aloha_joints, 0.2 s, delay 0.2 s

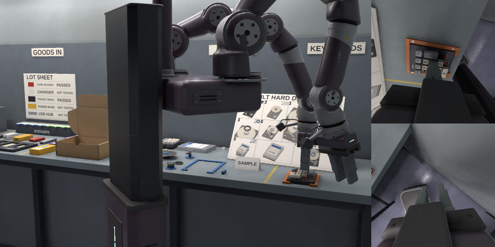R joints 20 30 53 108 -1 -30 -18, 339 -287 948, 30 -10 -95, -3 -100 9, 28. L joints -28 63 24 68 0 25 -22, 452 -22 899, -2 1 -100, -77 -64 1, 0. Torso joints 889. Base. Camera -491 -983 1245, 45 88 -15, 89 -46 0
[-0.493, 1.108, 0.421, 1.184, 0.004, 0.444, -0.382, 0.00, 0.344, 0.532, 0.921, 1.886, -0.014, -0.519, -0.316, 0.30, 0.889, 0.000, 0.000, 0.000]

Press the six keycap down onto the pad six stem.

[-0.491, 1.152, 0.421, 1.154, 0.005, 0.430, -0.385, 0.00, 0.343, 0.532, 0.920, 1.885, -0.014, -0.517, -0.316, 0.30, 0.889, 0.000, 0.000, 0.000]
